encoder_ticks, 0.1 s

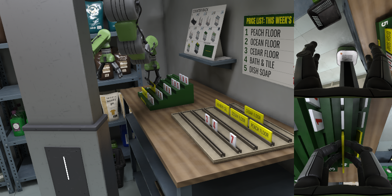R joints -1 31 22 47 137 124 22, 632 -184 105, 0 1 -100, -44 90 1, 0, tips 19 -8 146, 18 8 146, -18 8 146, -18 -8 146. L joints -10 45 2 64 56 -142 155, 639 102 167, 0 0 -100, 0 -100 0, 126, tips 18 74 147, 18 -74 147, -18 -74 147, -18 74 147. Torso joints 793. Base. Camera -842 -469 503, 93 21 -31, 19 -98 -9
2033,2401,2295,2586,3606,3464,2293,0,19,-8,146,18,8,146,-18,8,146,-18,-8,146,1937,2556,2069,2773,2680,430,3815,126,18,74,147,18,-74,147,-18,-74,147,-18,74,147,793,0,0,2048

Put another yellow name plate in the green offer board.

2033,2405,2285,2584,3615,3449,2302,0,19,9,137,18,-15,132,-18,-17,132,-18,15,133,1937,2556,2069,2773,2680,430,3815,126,18,74,147,18,-74,147,-18,-74,147,-18,74,147,793,0,0,2048
